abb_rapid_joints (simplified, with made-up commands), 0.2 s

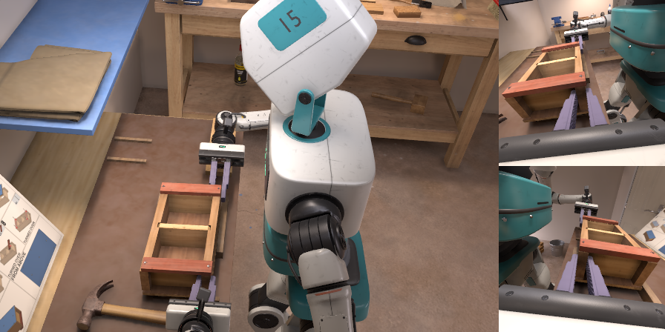R joints -27 45 7 122 -61 73 -83, 262 -134 924, 1 97 -23, 100 -1 -2, 20. L joints -27 53 14 127 116 -74 -75, 266 161 935, -2 -91 -41, -100 1 1, 20. Torso joints 369. Base. Camera 201 921 1974, -1 -75 -66, -100 -4 6
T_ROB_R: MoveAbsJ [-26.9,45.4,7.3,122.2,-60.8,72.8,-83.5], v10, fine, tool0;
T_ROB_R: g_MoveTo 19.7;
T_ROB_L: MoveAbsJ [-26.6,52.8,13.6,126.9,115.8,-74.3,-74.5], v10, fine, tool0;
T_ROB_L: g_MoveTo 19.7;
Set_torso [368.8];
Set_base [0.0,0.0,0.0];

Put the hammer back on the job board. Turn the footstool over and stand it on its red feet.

T_ROB_R: MoveAbsJ [-26.5,47.1,9.1,124.0,-58.6,73.0,-80.2], v100, fine, tool0;
T_ROB_R: g_MoveTo 0.8;
T_ROB_L: MoveAbsJ [-25.7,54.3,15.3,128.5,118.0,-74.5,-70.8], v150, fine, tool0;
T_ROB_L: g_MoveTo 0.0;
Set_base [-0.1,0.0,0.0];
